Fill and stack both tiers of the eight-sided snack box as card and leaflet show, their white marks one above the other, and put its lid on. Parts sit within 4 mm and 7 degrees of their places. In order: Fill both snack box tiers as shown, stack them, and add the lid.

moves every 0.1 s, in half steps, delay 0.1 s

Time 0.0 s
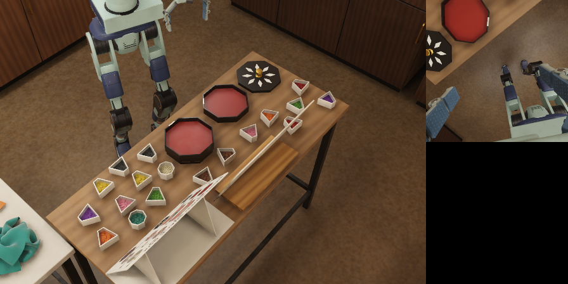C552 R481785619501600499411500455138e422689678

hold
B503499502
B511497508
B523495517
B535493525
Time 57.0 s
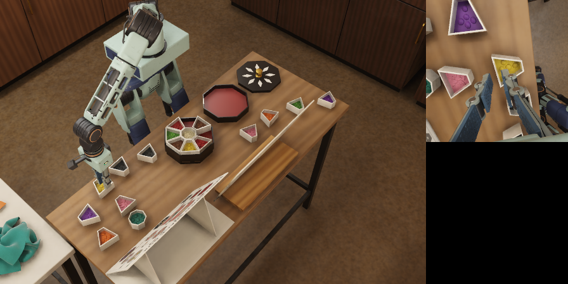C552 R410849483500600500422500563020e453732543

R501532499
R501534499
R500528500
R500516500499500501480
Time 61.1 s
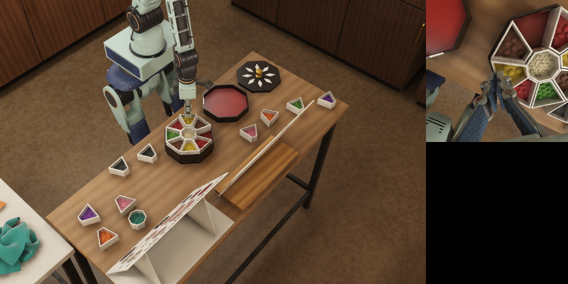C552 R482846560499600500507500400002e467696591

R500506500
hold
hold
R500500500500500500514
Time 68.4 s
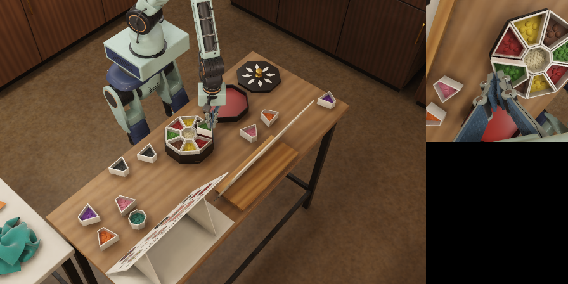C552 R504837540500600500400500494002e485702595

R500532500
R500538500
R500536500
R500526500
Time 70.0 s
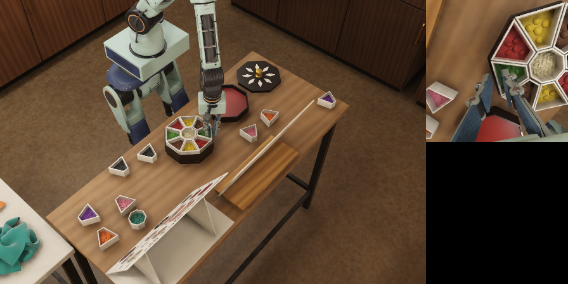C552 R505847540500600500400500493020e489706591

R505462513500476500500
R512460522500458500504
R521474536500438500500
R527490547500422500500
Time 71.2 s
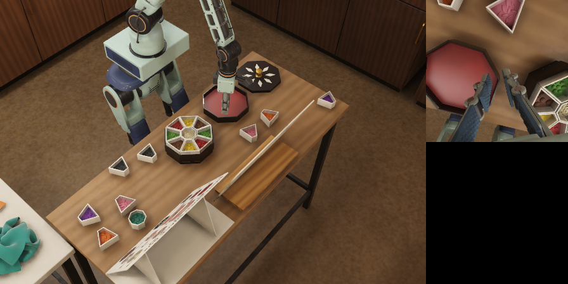C552 R520846568499600499497499400024e486702598

R502518504501488499500
hold
hold
hold
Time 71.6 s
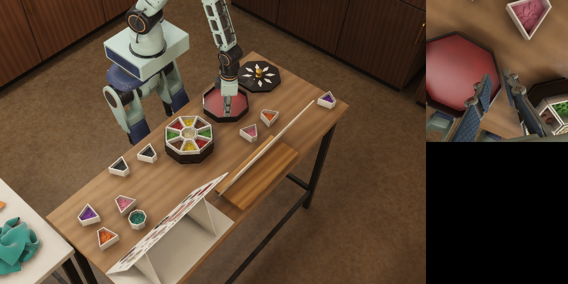C552 R520849569500600500506500400024e487703597

R503512497
R506528497
R507540498
R504540501
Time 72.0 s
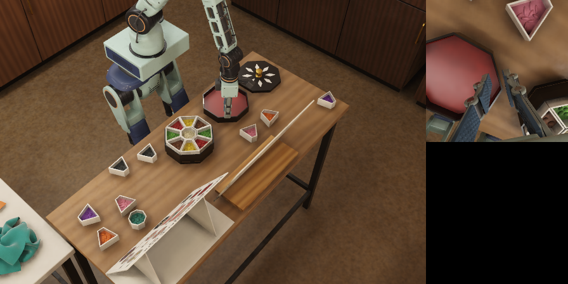C552 R521853569500600500506500400024e491707594

R501530501
R500518500499500499476
hold
hold
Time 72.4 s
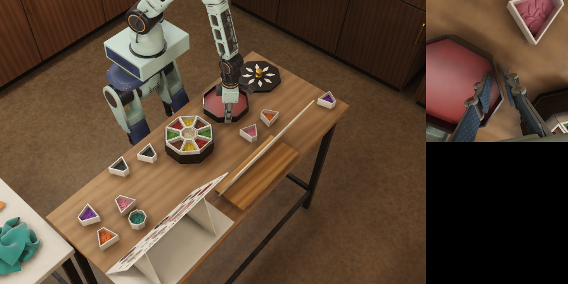C552 R521859569500600500506500400020e494710592

hold
hold
hold
R500498500
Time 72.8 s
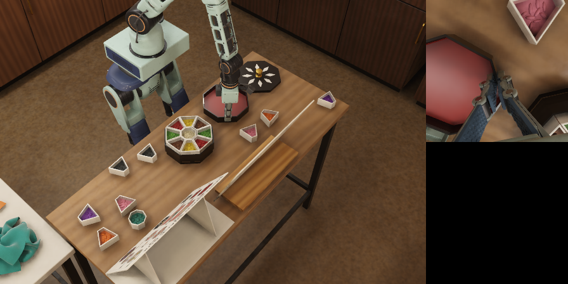C552 R521859569500600500506500400004e494709592

R500488500
R499474499
R490452490503504500500
R477432478503512500500
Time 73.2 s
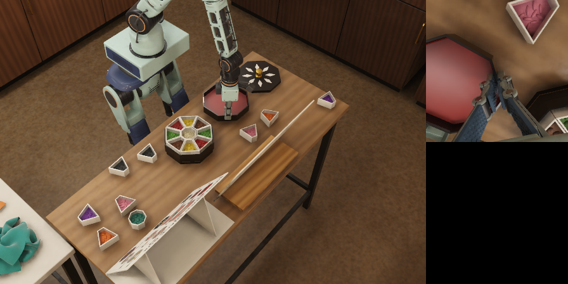C552 R520854568500600499505499400004e490706594

R455420460503524500500
R435420444503534500500
R416434432504544501500
R407454426504550501500
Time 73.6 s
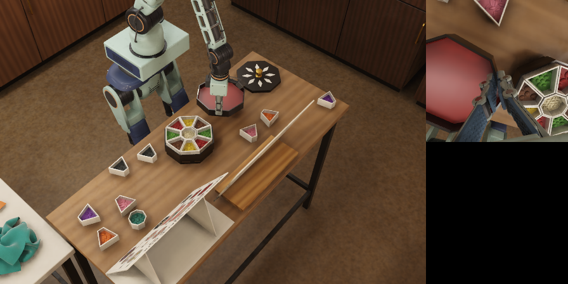C552 R507837557501600501480501402004e474697597

R406478428504552501500
R406494434503552500500
R413500438501548501500
R423500447501542501500
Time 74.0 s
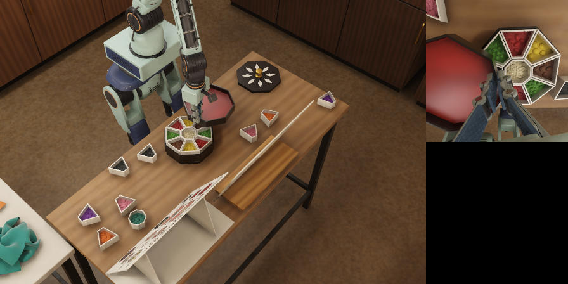C552 R487834542502600503445504417004e467696591

R449498463501528501500e497504483
R472500480500514500500e503502491
R490500493500506500500
hold
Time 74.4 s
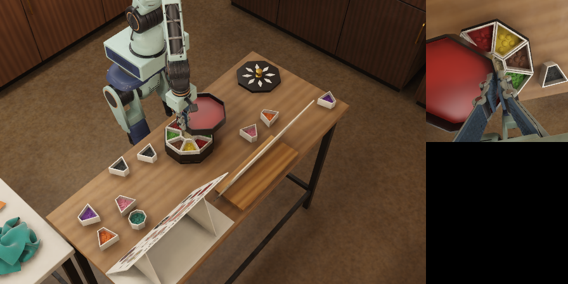C552 R479834537503600503433504425004e466696589

hold
hold
R496498493
R490498482
R479500470
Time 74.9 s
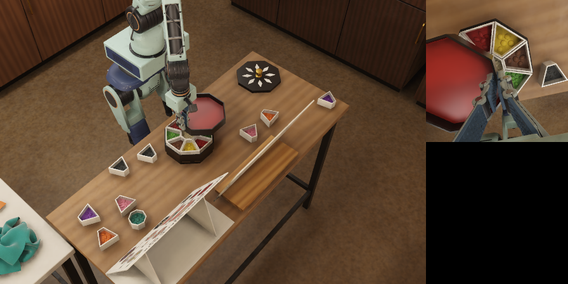C552 R478834536502600503434504425004e466697588

R470502458
R467504453
R469506451499498499500
R473508461
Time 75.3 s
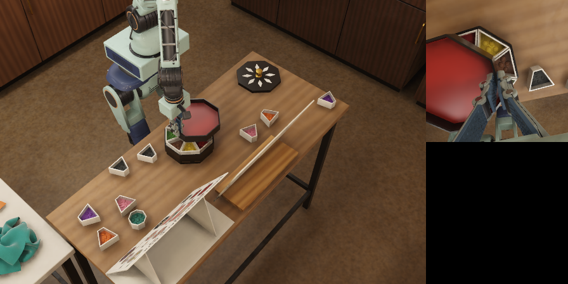C552 R472835527503600503434504425004e465700581

R481510471
R490512485
R496514493
R499514499
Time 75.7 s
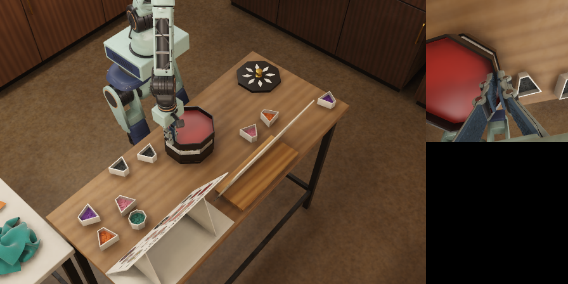C552 R468838521503600502434504425004e465702577

R500512500
R500512500
R500512500
R500510500
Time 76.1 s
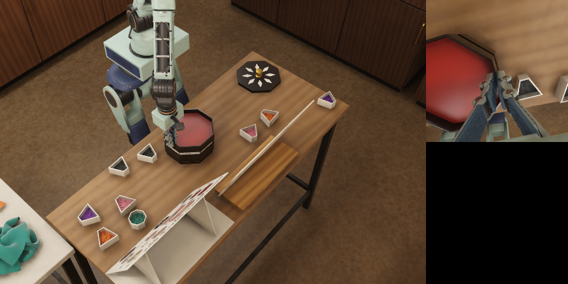C552 R468841521503600502434503425004e466703575

R500506500
hold
hold
R500500500500500500518
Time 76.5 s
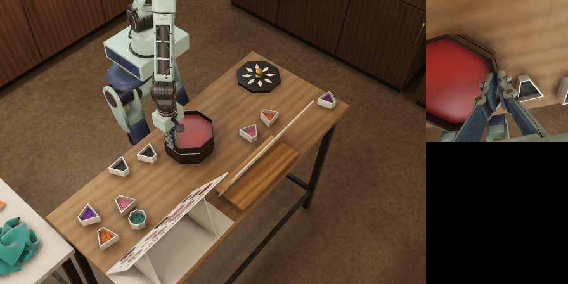C552 R468842521503600502434504425004e466704574

hold
hold
hold
R500498500
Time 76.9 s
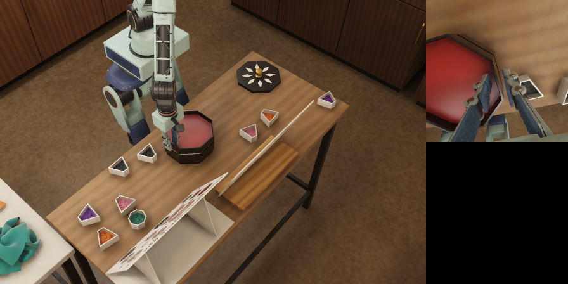C552 R468842521503600502434503425024e466704574

R500484500
R500470500
R497466497
R495474487500498500540
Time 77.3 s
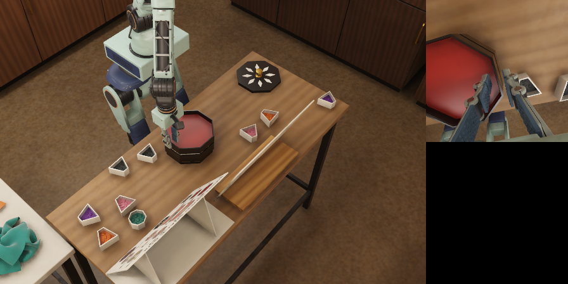C552 R468837521503600502434503425024e465701577

R486486462500494500540
R474496434500488500540
R460502405501482501540
R453502384500478500537
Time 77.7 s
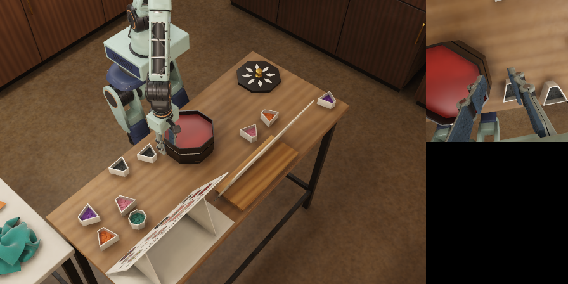C552 R462835508502600503441503419056e463706570

R448502374497472500500
R446502370496466502500e478564424
R446508370496466502500e474574423
R448518369496468499500e465588420
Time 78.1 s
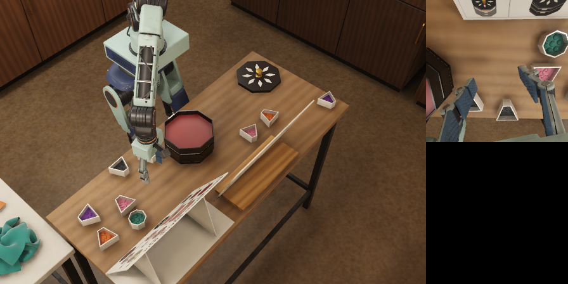C552 R451835480500600502461502408080e457720553

R449542376496474499500
R454566388494480500500
R469564422494488500500
R483544457
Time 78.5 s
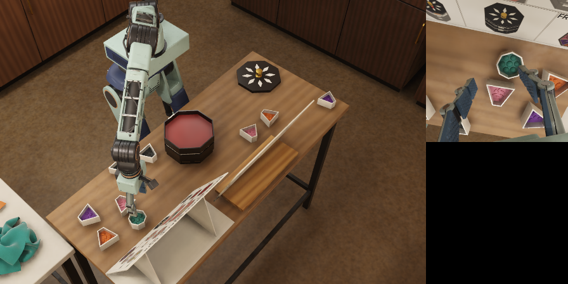C552 R441846457500600502476502403080e449744537

R495520482497498500500
R500508494
R501502499497500500500
R500500500
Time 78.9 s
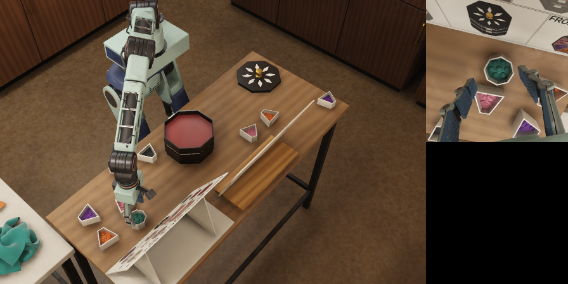C552 R440849455500600501477501403080e448748536

hold
hold
hold
R503512497
R503526494
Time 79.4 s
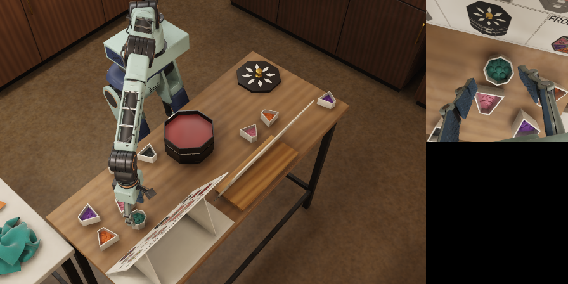C552 R440849455500600500477500403080e448748536

R503536494
R501536496500502500500
R501528499
R500518500500500500460
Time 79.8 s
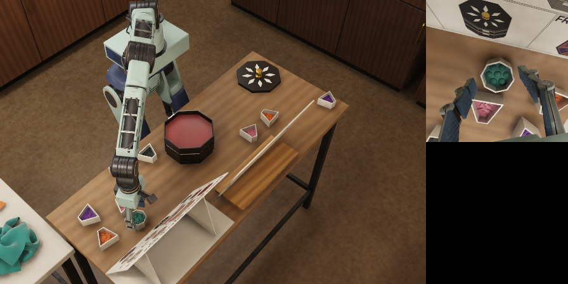C552 R441857454500600500476501403080e448754534

R500508500499500501460
R500502500499500501460
R500498500500500500460
R500500500500500500460
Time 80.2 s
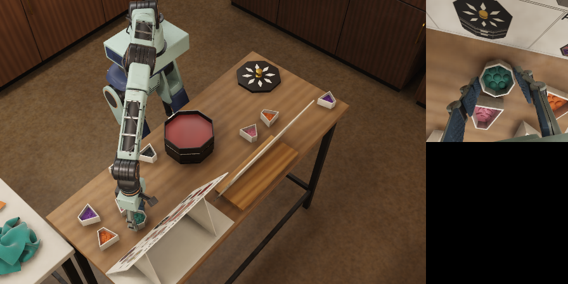C552 R441858454500600500476500403057e449754534

R500500500500500500490
R501498501500500500490
R500486503500500500490
R505466510
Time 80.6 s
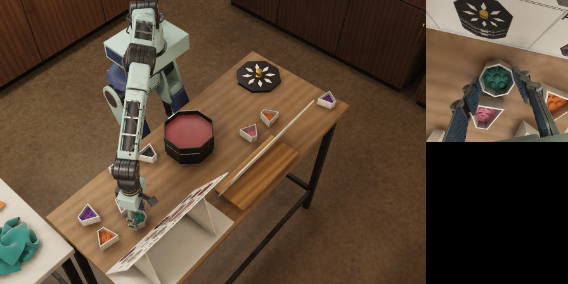C552 R441858454500600500476500403057e449753534

R516436529500498500500
R527412553500496500500
R542402581500492500500
R553406604503490500500
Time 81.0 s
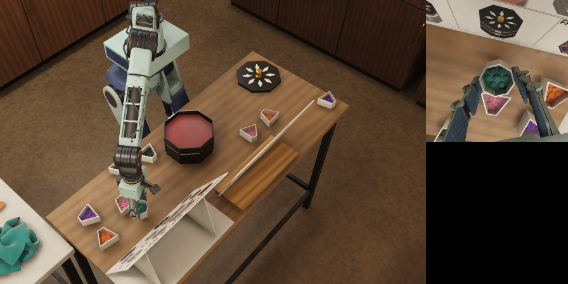C552 R445843462500600499478499402057e453732544

R557432617503490500500
R557462620504488501500
R559484621504486501500e528432576
R560494623503484500500e524442574
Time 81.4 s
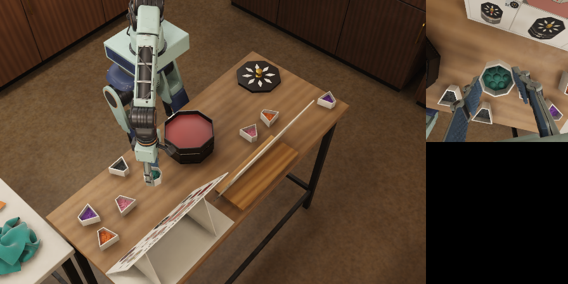C552 R457831487500600499487499401057e459711563

R559500621503482500500
R557500620503482500500
R559498618503484500500
R560498620503488500500
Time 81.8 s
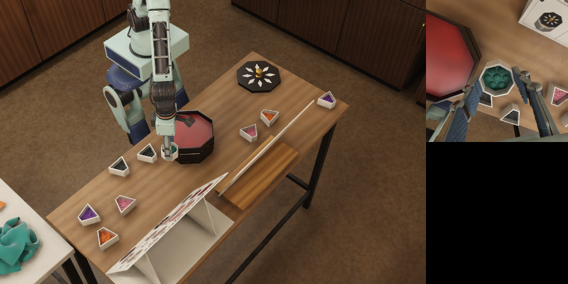C552 R471831513500600499500499400057e461700579

R554500611503492500500
R547500599503494500500
R533500567503496500500
R518500536
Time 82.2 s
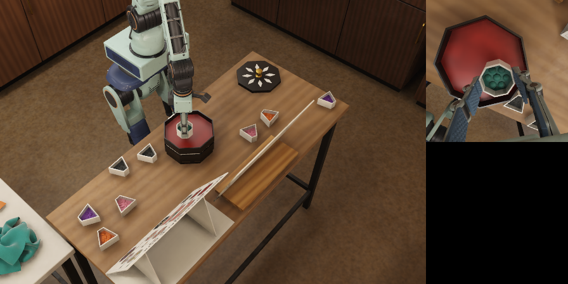C552 R482831536500600499506499400057e462695591

R507500513
hold
hold
hold
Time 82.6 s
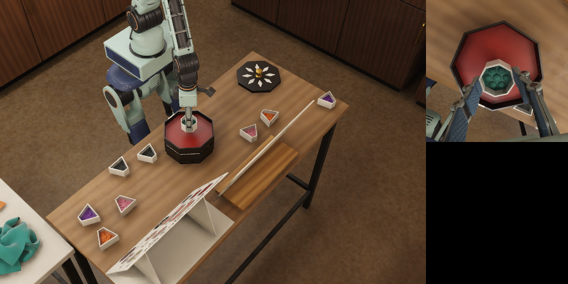C552 R484831539500600500506500400057e462695591

R497508500
R497518500
R499528499
R499532499
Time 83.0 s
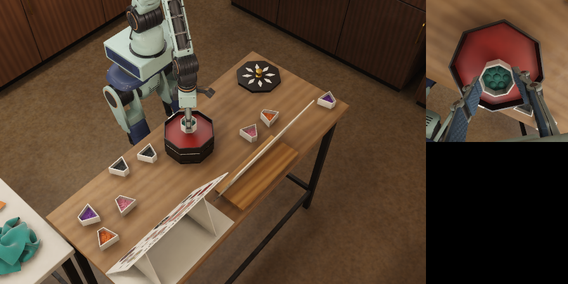C552 R483834538500600500506500400057e463696589

R500526500
R499516501
R500506500
hold
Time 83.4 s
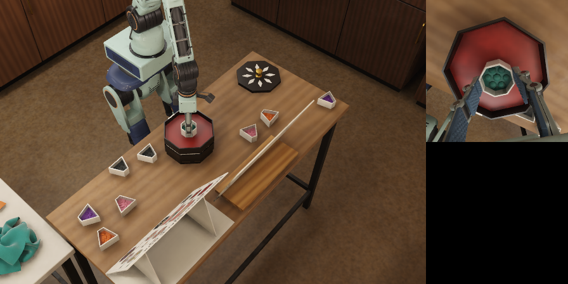C552 R483838538500600500506500400057e465697586

hold
R500502500500500500514
R500502500500500500504
R499494501
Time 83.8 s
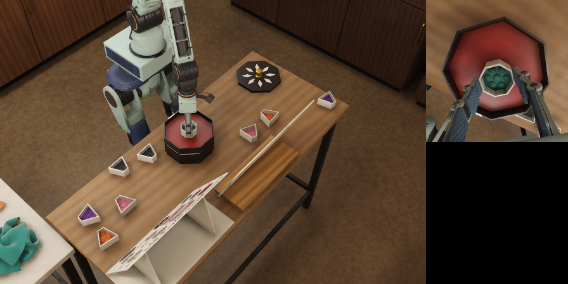C552 R483839538500600500506500400064e465698586

R500480500
R501464501
R503452500
R514458505500498500460
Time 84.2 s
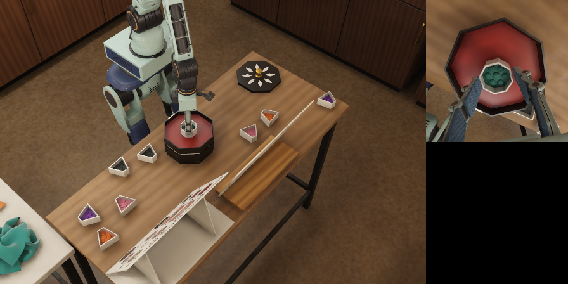C552 R483833539500600500506500400061e462695591

R533478509500494500460
R561492516500490500464
R586500526500486500500
R606502534500480500500
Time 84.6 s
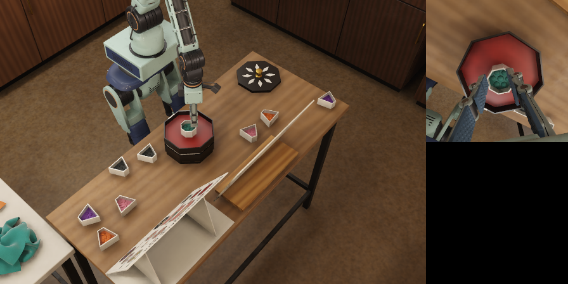C552 R493828541500600500511500401023e465695593

R614504536500476500500
R619520537500474500500
R619542537500474500500e576536489
R616564535501476499500e586548485
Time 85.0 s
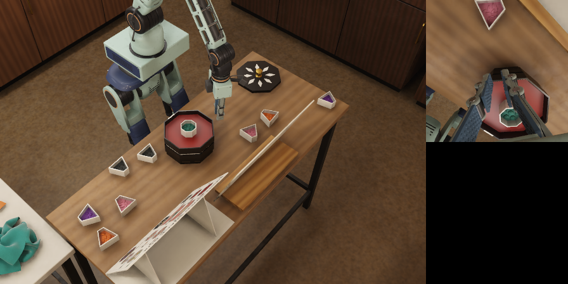C552 R518831549499600500529500404019e478700592

R604580532500482497500e587558480
R581574524500488497500
R549550515500494497500
R520524505
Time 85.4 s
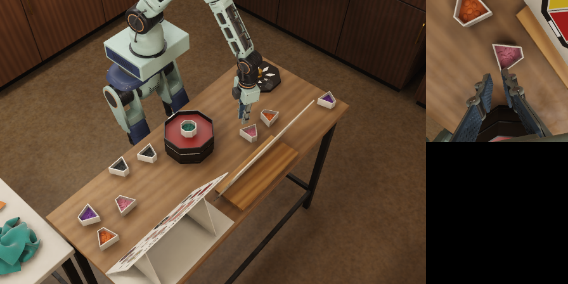C552 R538847555499600500541501409019e494711589

R504508501
hold
hold
R499500499500498500500
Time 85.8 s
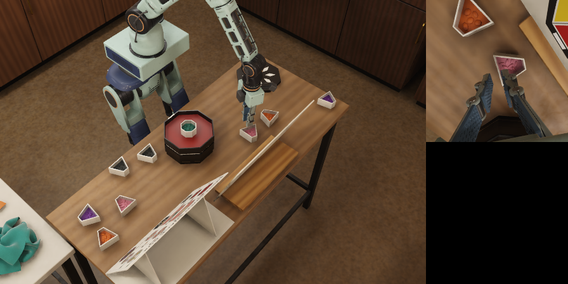C552 R540848556500600500541500409019e494712588

hold
hold
R503512500
R504522498
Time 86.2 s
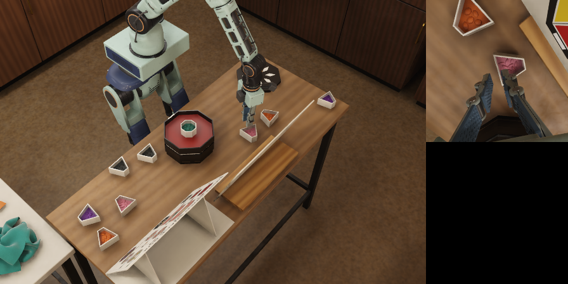C552 R540849555500600500542500409019e495712588

R506532497
R504532498
R503526500
R500514500499500499480
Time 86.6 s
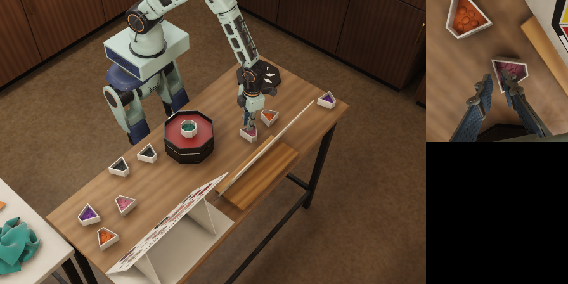C552 R541856555500600500542500409019e498716586

R499506499
hold
R500500500
hold
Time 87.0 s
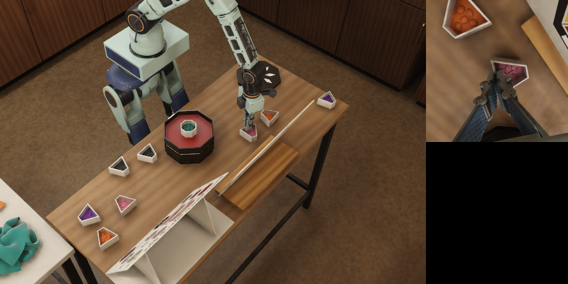C552 R541857555500600500542500409002e498716586

hold
R500498500
R497488500500502500500
R492470500500506500500
R474442498500520500500
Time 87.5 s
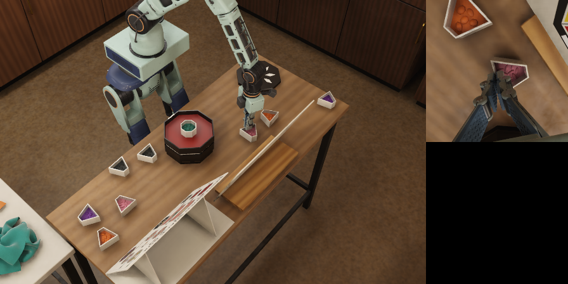C552 R540855555500600500541500409002e497714587

R452418499500538500500
R426404499500560500500
R402402499500574503500
R390416498500582503500
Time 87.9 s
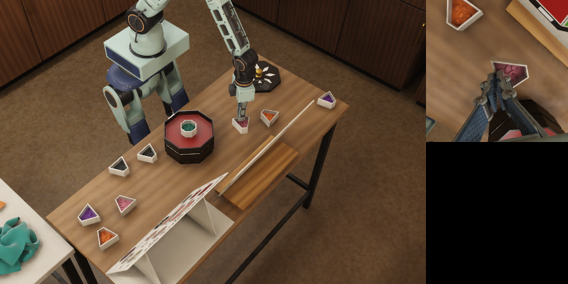C552 R528837555501600499508499400002e481700596

R384438498501584501500
R391466499503580503500
R404486497502572504500
R436498498500550503500
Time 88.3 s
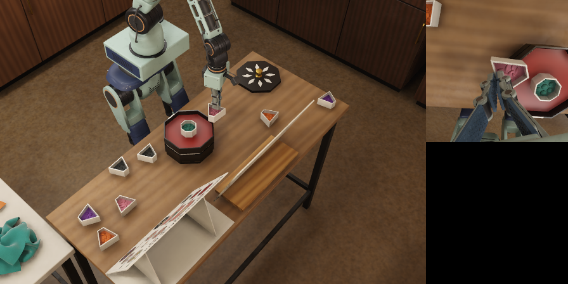C552 R504825555501600500450501414002e466692604

R467500500500530503500
R487500499
hold
R500500500500500500500
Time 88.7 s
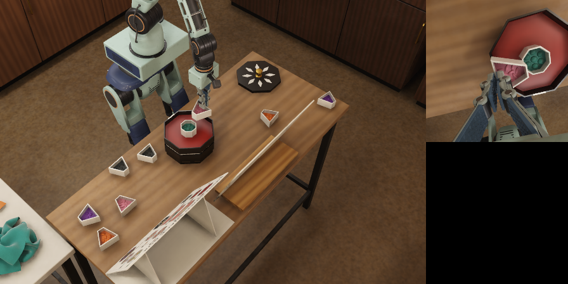C552 R497825555500600500434500425002e464691604

hold
hold
R501506499
R501514499
R500524500
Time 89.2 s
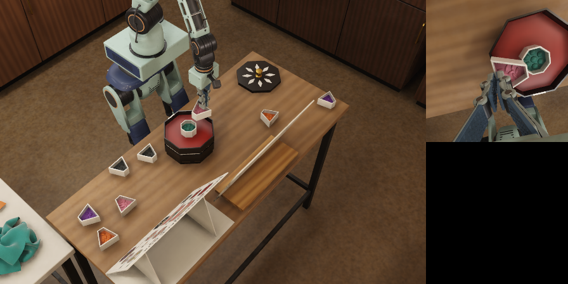C552 R497826555500600500434500425002e465692603

R499532501
R500538500
R500536500
R500528500
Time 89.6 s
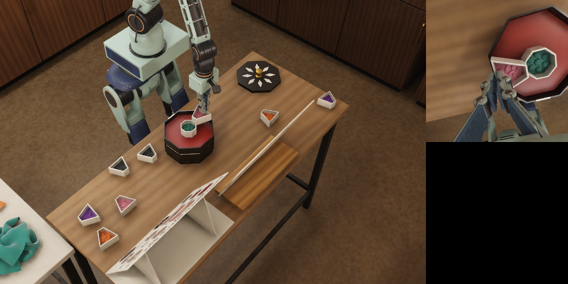C552 R497834555500600500434500425002e471695599

R499516501
R500508500
R500502500
hold
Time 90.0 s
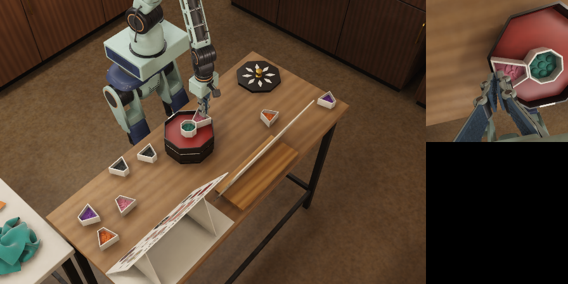C552 R497837555500600500434500425002e472695598

hold
R500500500500500500500
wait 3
R500500500500500500514
hold
